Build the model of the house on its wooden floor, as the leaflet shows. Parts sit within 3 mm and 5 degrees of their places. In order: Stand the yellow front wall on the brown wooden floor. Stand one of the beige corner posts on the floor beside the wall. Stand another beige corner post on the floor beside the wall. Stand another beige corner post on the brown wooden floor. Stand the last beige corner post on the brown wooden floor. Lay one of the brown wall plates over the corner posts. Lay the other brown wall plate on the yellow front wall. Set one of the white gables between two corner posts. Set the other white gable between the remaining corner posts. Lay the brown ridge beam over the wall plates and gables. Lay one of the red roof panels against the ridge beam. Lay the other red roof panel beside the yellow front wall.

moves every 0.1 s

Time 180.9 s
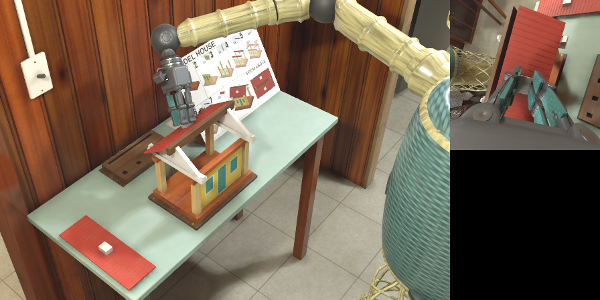C541 R474758580522578441436557552023e579698641

hold
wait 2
R501501499
R501502499
R500499500
R499499500
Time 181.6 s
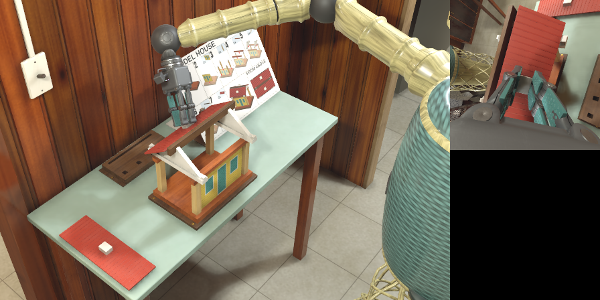C541 R475758580521578441436557552023e579698641

hold
hold
hold
hold
R500500500500500500516
hold
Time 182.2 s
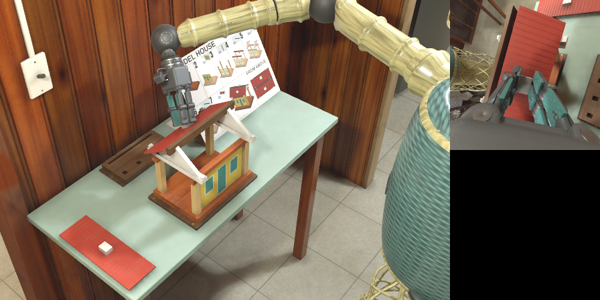C541 R474758580521578441436557552033e579698641

hold
hold
hold
hold
R494491503
R488482505501502500500
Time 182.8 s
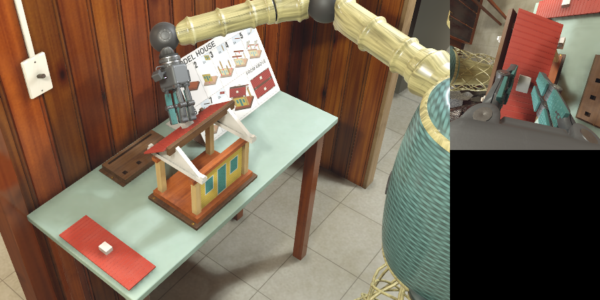C541 R473756581521578441437557553040e578698640

R480481498503505500500
R475486489504509500500
R471494479506513500500
R469500473507516501500
R470503470508517501500
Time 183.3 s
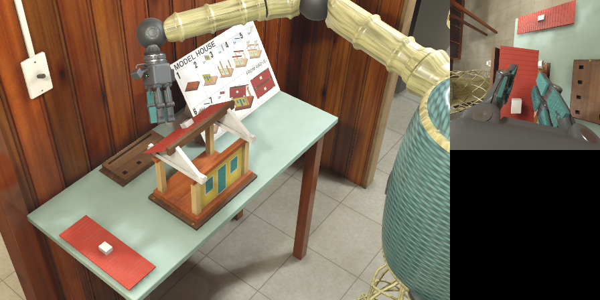C541 R458751572508584446450551571040e571692633

R471505469508517501500
R472507468508517501500
R472508468507517502500
R474509468507517502500
R475510469508517501500
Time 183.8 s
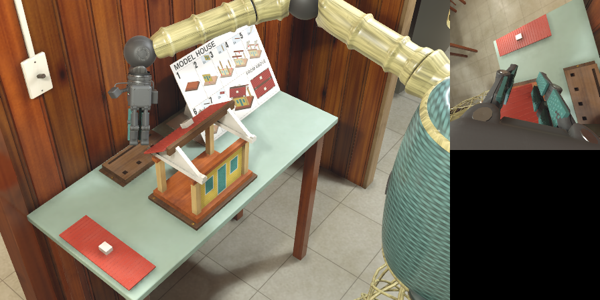C541 R443756555492590458475539589040e561685622

R477512469508517501500
R480515469508517501500
R484518470508517501500
R486520470508517502500
R487522470508517502500
